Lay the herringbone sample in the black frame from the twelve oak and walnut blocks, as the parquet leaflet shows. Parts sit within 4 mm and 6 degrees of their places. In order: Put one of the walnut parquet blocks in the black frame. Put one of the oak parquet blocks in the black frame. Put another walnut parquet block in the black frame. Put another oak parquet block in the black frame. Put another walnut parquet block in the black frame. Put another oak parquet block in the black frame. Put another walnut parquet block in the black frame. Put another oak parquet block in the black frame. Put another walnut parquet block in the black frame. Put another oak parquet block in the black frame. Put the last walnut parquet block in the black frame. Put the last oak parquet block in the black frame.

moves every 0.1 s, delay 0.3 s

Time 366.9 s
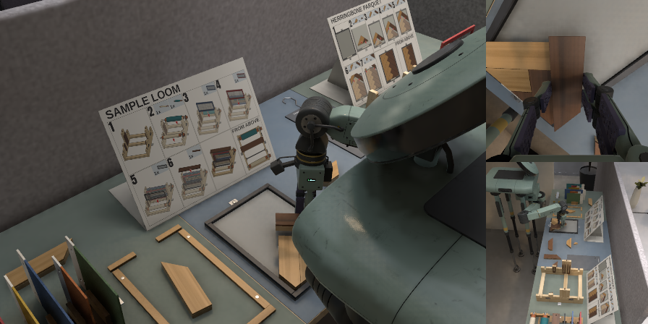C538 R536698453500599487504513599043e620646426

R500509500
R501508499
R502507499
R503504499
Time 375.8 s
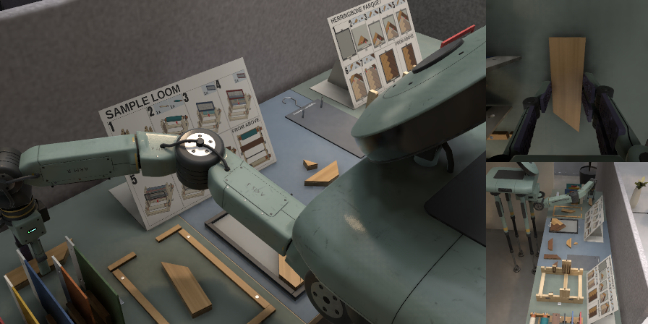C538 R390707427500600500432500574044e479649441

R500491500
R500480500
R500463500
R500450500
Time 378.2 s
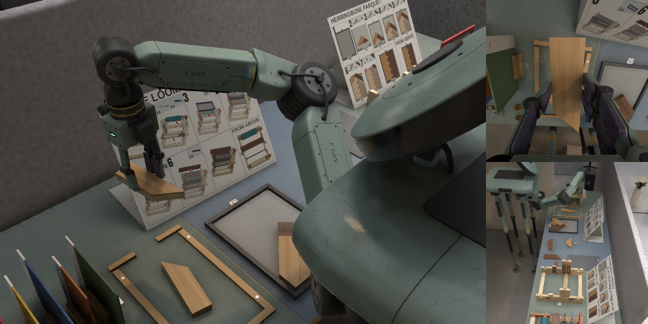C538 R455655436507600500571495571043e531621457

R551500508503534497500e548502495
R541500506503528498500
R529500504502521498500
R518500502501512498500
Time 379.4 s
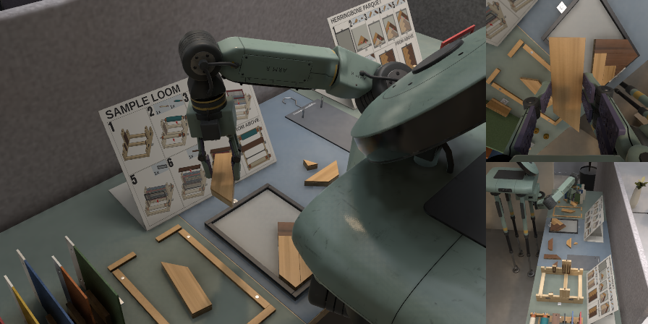C538 R490655441513599499599487496043e568618453

B474470500
B474470500
B477474500
B483480500
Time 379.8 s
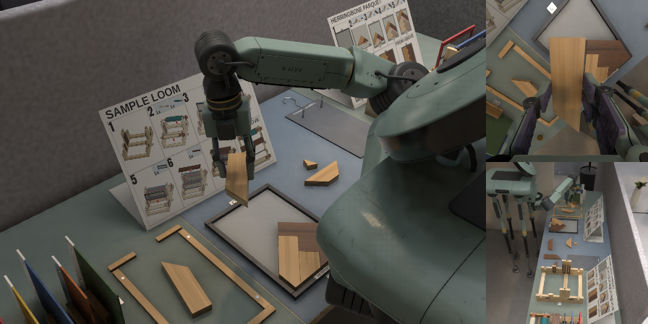C538 R499655442513599499599487496043e575618453

B492490500
hold
hold
hold
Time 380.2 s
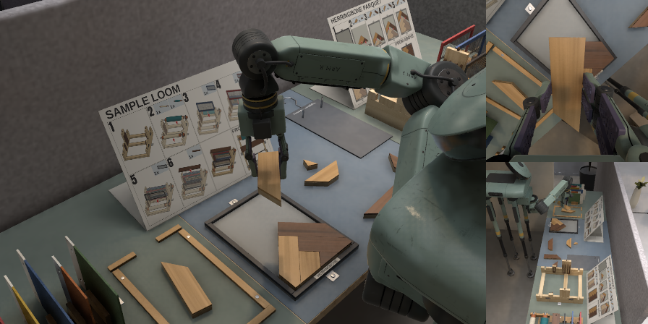C538 R513655442513599499599487496043e591619454

hold
hold
hold
R500508500
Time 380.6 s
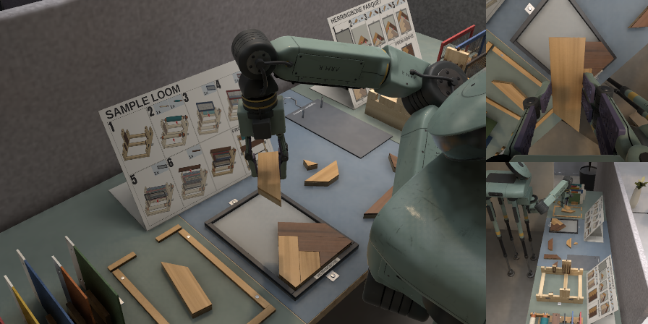C538 R513655442513599499599487496043e591618454

R500518500
R500532500
R500544500
R500551500
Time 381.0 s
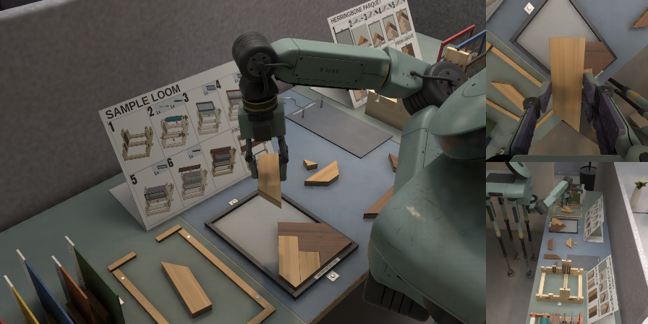C538 R513657442513599499599487496043e592619454

R501552500
R501551500e502522511
R500548500
R500538500
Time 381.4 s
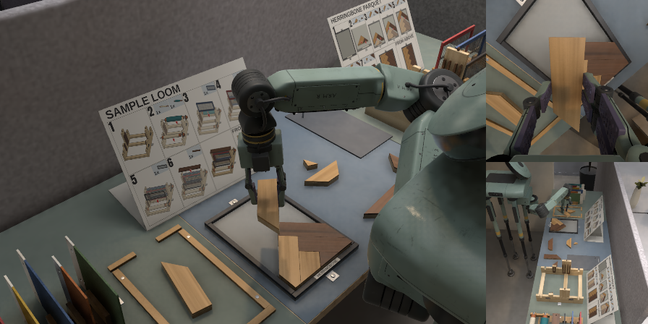C538 R513676442513599499599487496043e593625457

R500527499
R500514499
R500506500
hold
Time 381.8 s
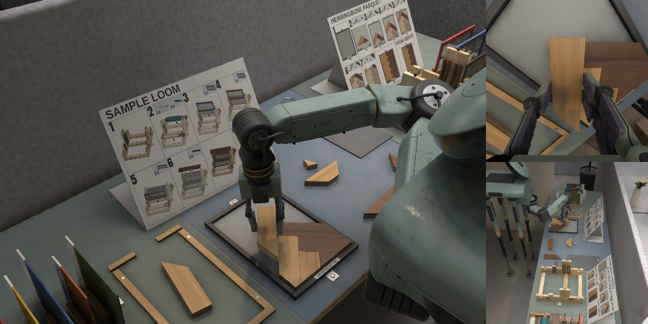C538 R513695442513599499599487496043e594633461

hold
hold
hold
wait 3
R500504501
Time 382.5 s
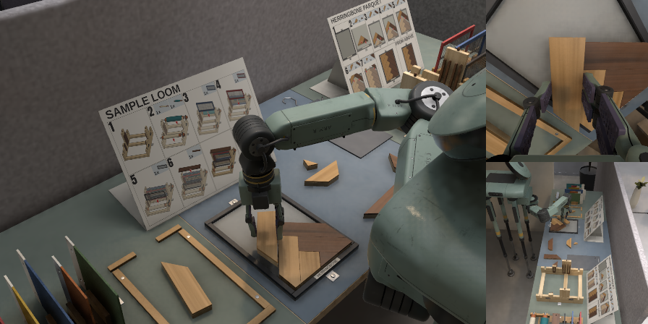C538 R513698442513599499599487496043e594634462

R499509501501500500500
R499510500
R500509499
R501507499
R501507499
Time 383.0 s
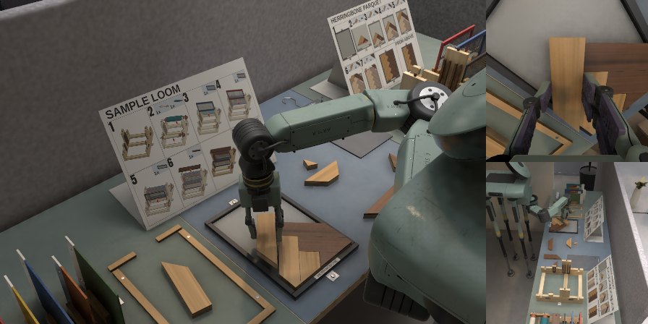C538 R513701442513599500599487496043e593635462

R501505498
R501502497
R501501497
hold
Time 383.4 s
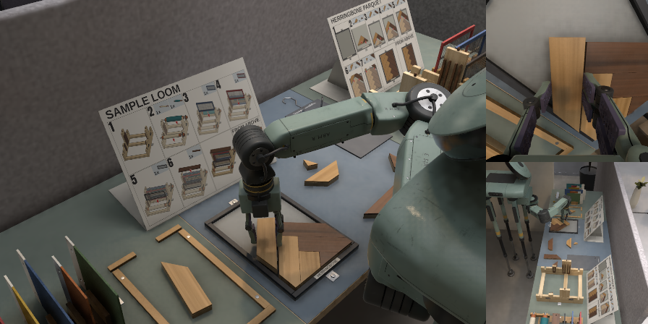C538 R513704442513599500599487496043e593636463

R500500499
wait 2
R500500500500500500510
R500500500500500500509
hold
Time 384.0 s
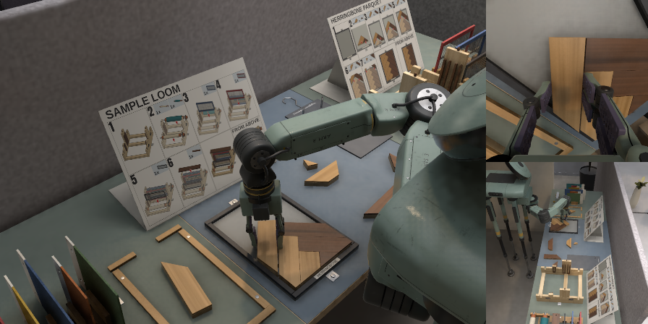C538 R514704441513599500599487496043e593636463

hold
hold
R503500500
R506500500
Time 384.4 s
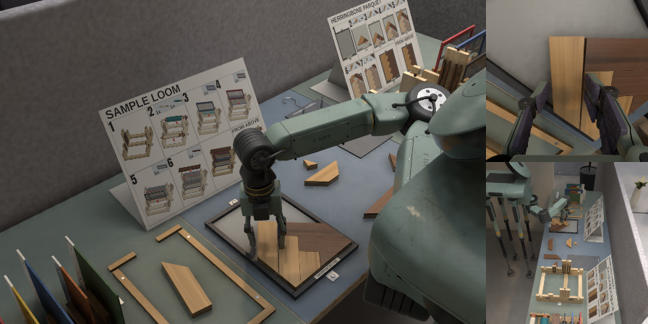C538 R514704441513599500599487496052e593636463

hold
R501499499
R500492500
R501484501
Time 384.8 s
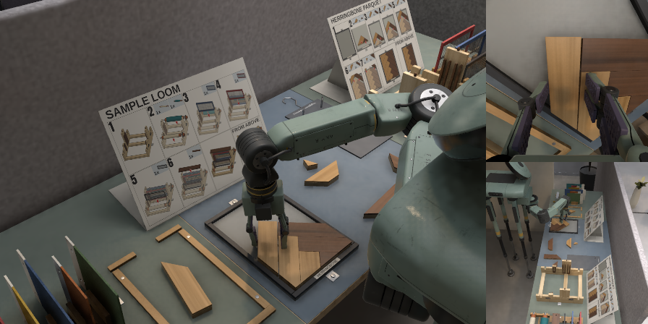C538 R515704441513599500599487496052e594636462

R504473505500503500500
R510467509501507500510e514490490
R521474516502515500500
R533485523502522501500
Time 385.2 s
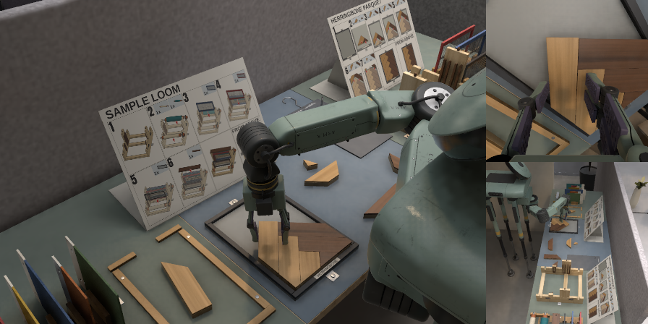C538 R515699441513599500599487495052e595635462

R541494528503526501500
R544498529503529501500
R545500529503529501500
R544501529503528501500e538505469
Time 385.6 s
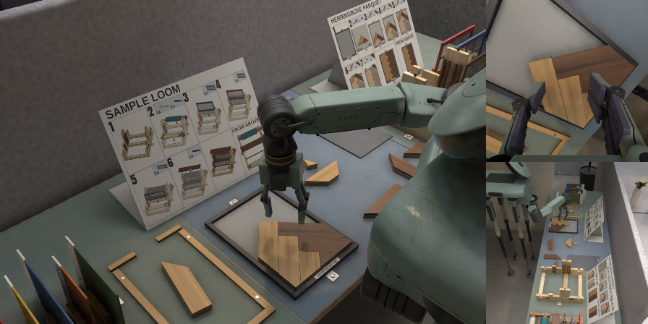C538 R526690449511599500595489470062e607631455

R545501529503529501500e534505469
R545500529503529501500e529504470
R545500530503529501500
R544500529502529501500
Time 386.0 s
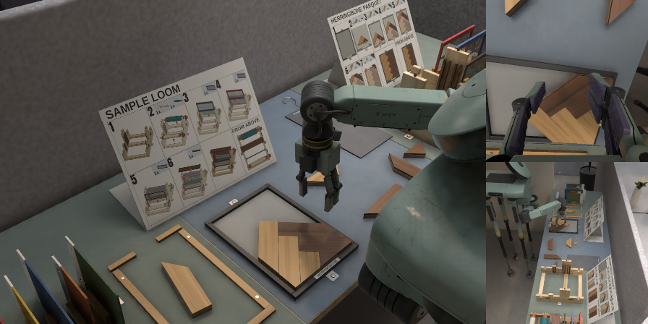C538 R545690462509600499574493433062e626633441

R544500529502529501500
R543500528502529501500
R544500529502529501500
R544500530502528501500
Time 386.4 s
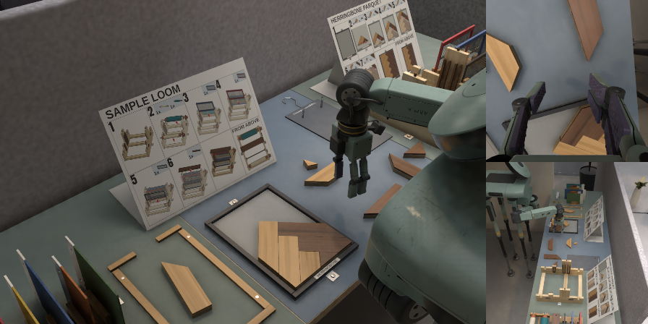C538 R565690474506600499538497407062e637634429

R545500530502529501500e506502490
R545500529502530500500e505503493
R544502529501530501500
R544505529501530501500
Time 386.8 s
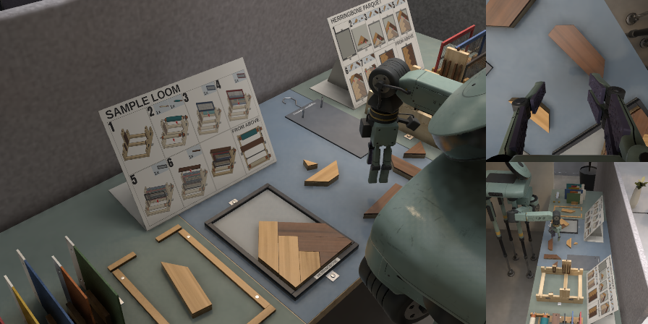C538 R584690487503600499495499400062e642634421

R541508527501528501500
R536509524501526501500
R527510519501521500500
R520509514501516500500
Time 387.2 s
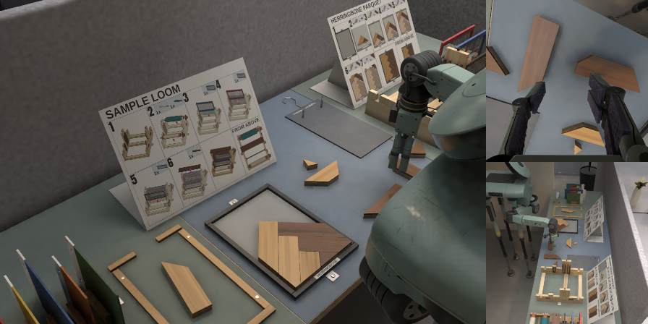C538 R604691500501600499452500412062e643636419

R510506508501509500500
R504503503501504500500
hold
hold
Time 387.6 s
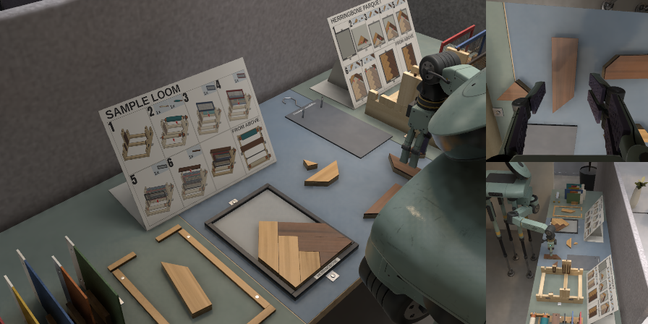C538 R614695506500600499430499428062e643638421

hold
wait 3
R500507501
R500515501
R500520500
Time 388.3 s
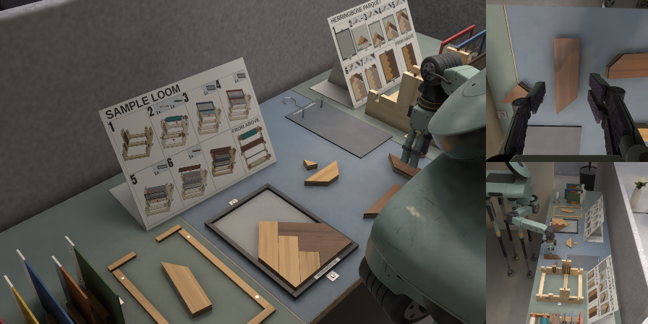C538 R615695507500600500428500431062e643638421

R500520500
R500518500
R500514500
R500507500
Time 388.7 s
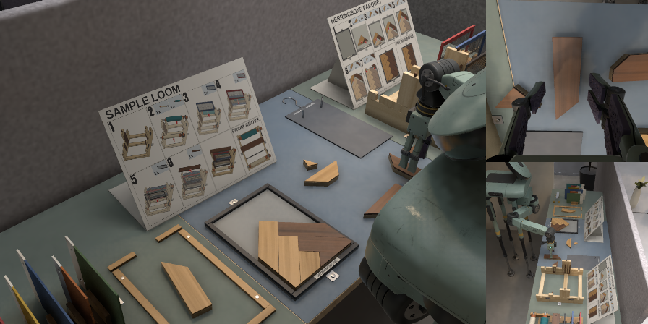C538 R615701507500600500428500431062e644640422

hold
hold
R500500500500500499471
hold
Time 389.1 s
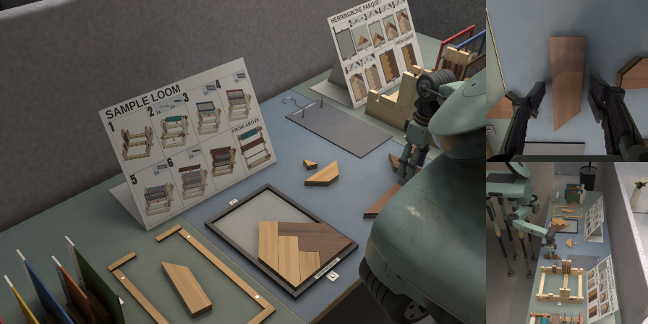C538 R615707507500600500428500431062e644643422

R500500500
hold
hold
hold
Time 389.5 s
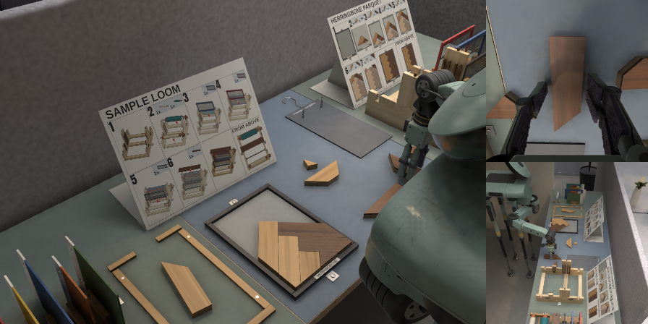C538 R615707507500600500428500431053e644642422

hold
hold
hold
hold
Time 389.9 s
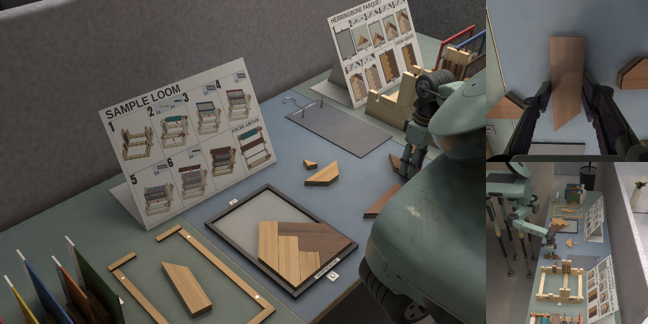C538 R615707507500600500428500431044e644642422

R500491500
R499480500
R496468498500495500500
R491462495499488501500
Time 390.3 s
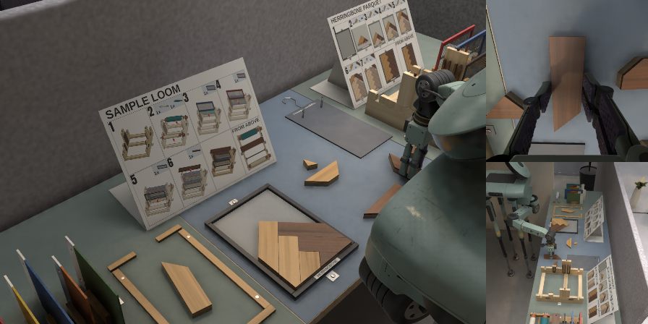C538 R615707507500600500428500431043e644642422

R481469491499477500500e497492500
R470482486498465500500
R464493483498458500500
R464498483498457501500
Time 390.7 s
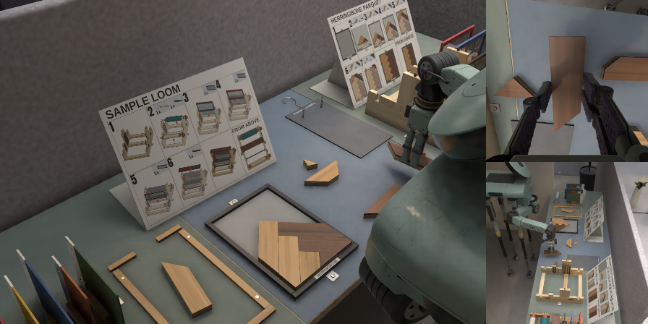C538 R612693506500600500437500422043e643637421

R464500483498456502500
R463500483498456502500
R463500483498456502500
R463500482498455502500
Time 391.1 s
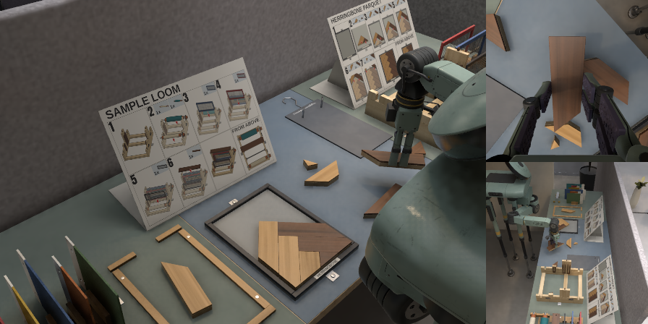C538 R599690500501600498486498401043e642637422

R464500482498457502500e495512515
R463500482498456503500e494514517
R463500483498456503500e492512518
R464500483498456503500e489496514
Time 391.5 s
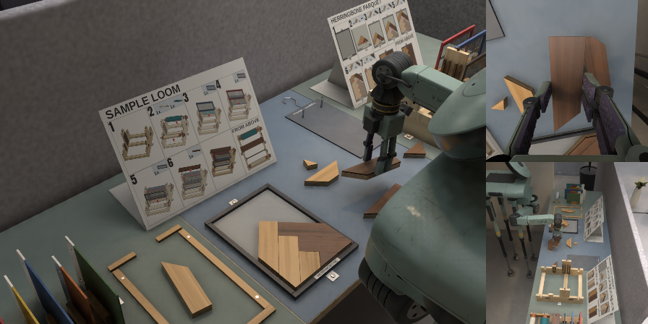C538 R583690492501600496550496413043e641641427

R463500482498455503500e487494515
R464500483499457504500
R464500483498457505500
R464500483498456504500e483497518
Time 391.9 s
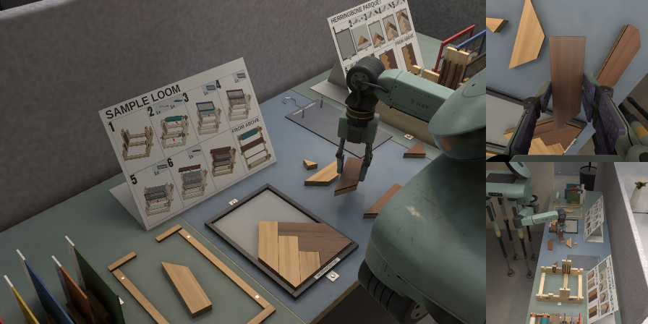C538 R567690485500600493593497463043e637643434

R463501483499456504500e481495518
R465503483499457504500
R467505484498457505500e481509521
R467508484498456505500e480502518
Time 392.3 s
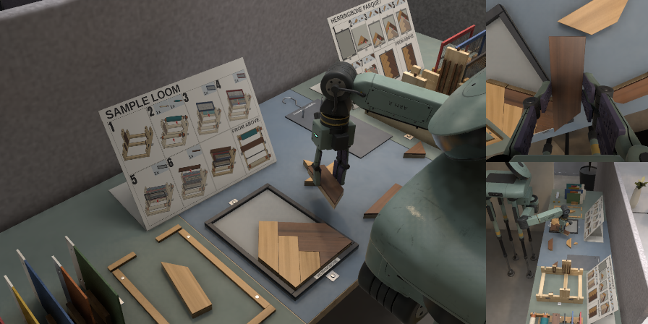C538 R550690476500600491593503536043e631644442

R469511485499457505500e481507518
R472513487499459506500e481516519
R478513490498466505500
R484511492499474504500
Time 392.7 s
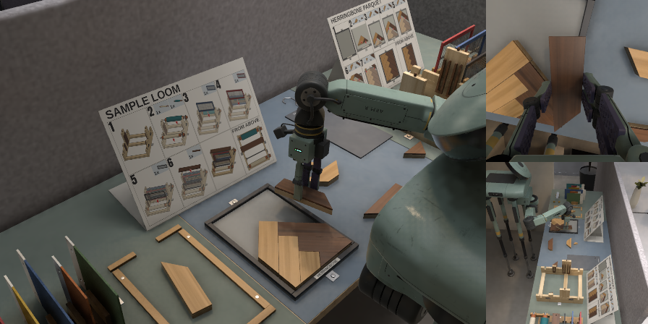C538 R535693469500599489552509585043e622645451

R491507495500485502500
R496503498500493501500
hold
hold
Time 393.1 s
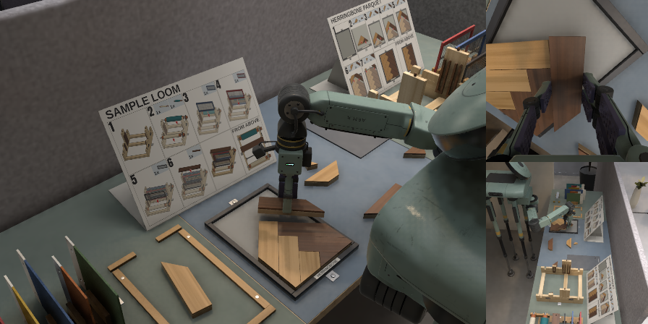C538 R526698465499599487508513599043e615652457

hold
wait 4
R499504500
R499508501
R499510500
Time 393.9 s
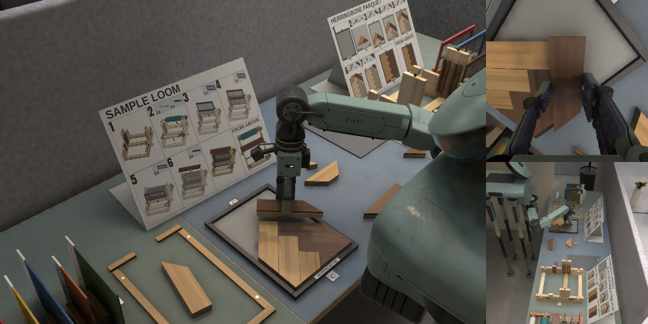C538 R526698465499599487504513599043e614653458

R500509499
R501508499
R502506499
R503504499
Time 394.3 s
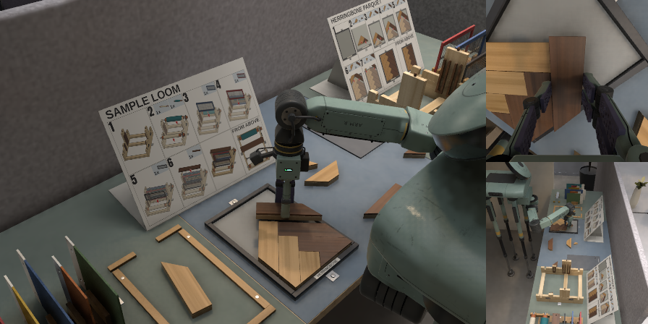C538 R525701465499599487504513599043e614654459

R503502499
R503501499
R502501499
hold
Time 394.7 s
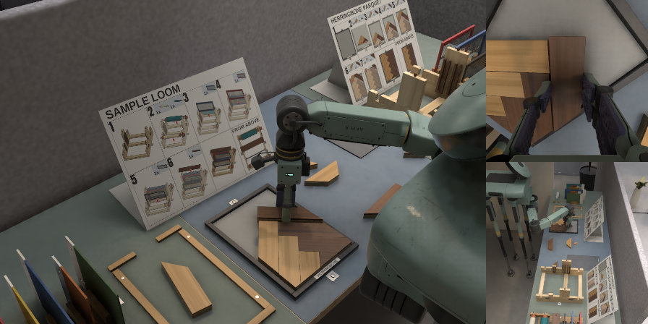C538 R526704464499599487505513599043e615656458

hold
R500500500500500499510
R501500500500500499509
hold
R500500500
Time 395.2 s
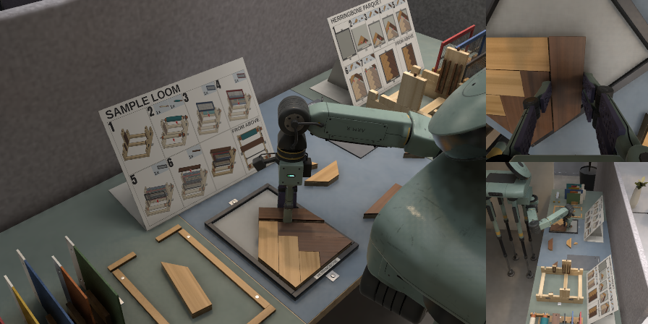C538 R527704464499599487505513599043e616656458

hold
R500500497
R500499494
hold
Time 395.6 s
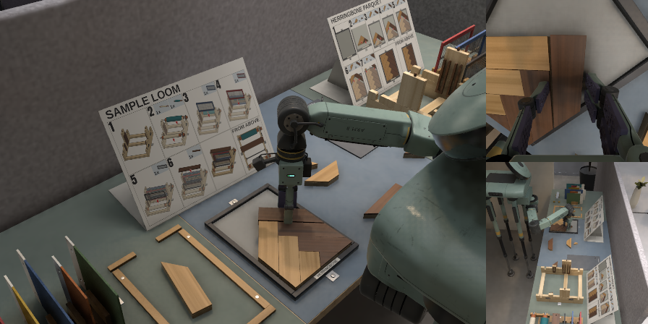C538 R527704464500599487505513599052e616656458

R500498498
R499492500
R498483500500499501500
R493472497500494501500e493483501
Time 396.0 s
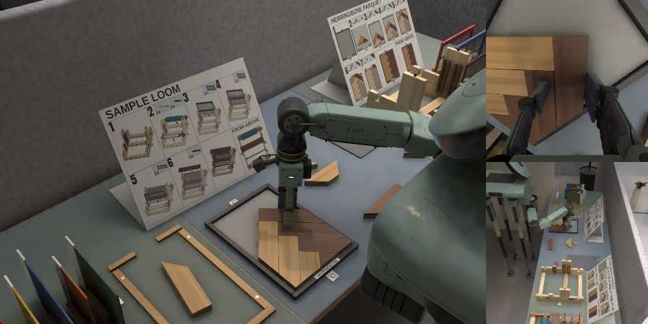C538 R527704462500599487505513599052e616655458

R487467492500488501510e487468500
R477475481501477502500e478475506
R467486472502466504500
R461496466502460505500
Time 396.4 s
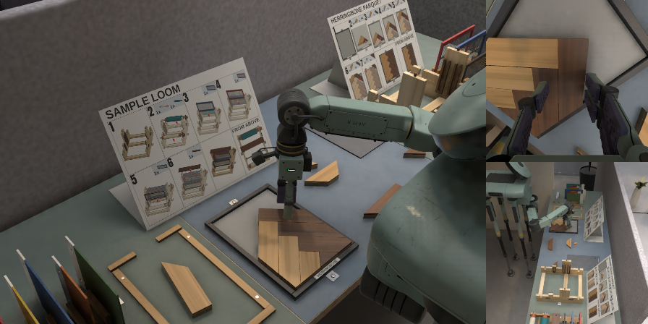C538 R526697462500599487501513599052e614651458

R460499463503457505500
R460500462503457504500
R460500463502457503500
R461501464502457503500
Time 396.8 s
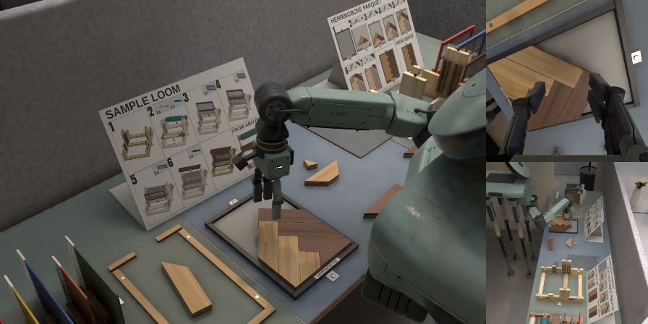C538 R513690451500599490457509590062e601646463

R461501464502457503500
R461502464502457503500e446491500
R461505465502457502500e449487496
R465507467502459502500
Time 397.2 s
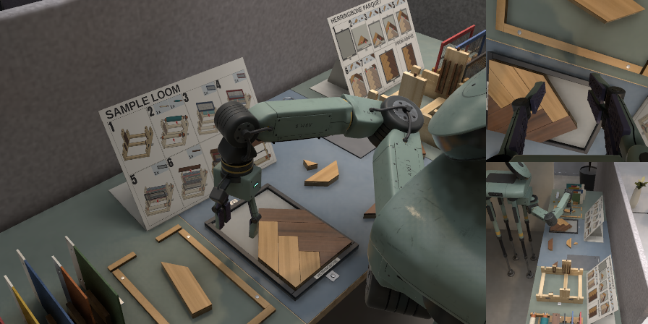C538 R496690435501600494411503545062e578648470

R469510471502463502500
R476511478502470501500
R483509485501478501500
R490505492500487501500
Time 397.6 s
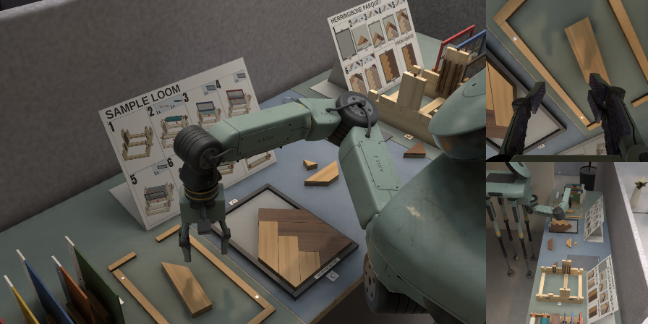C538 R479691420501600498402500483062e555645469

R496503497500495501500
R500501499500499500500
hold
hold
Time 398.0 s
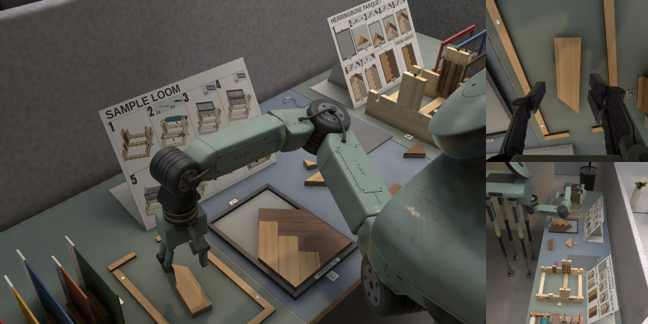C538 R471695413500600500413500450062e542648467

hold
hold
R500507500
R500514500
R500519501
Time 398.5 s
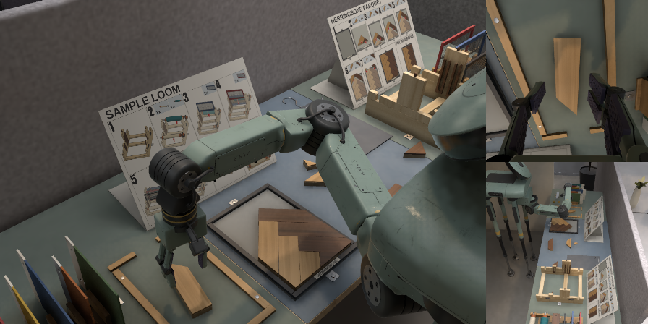C538 R471696412500600500414500449062e542648467

R500521501
R499518500
R500514500
R500507499
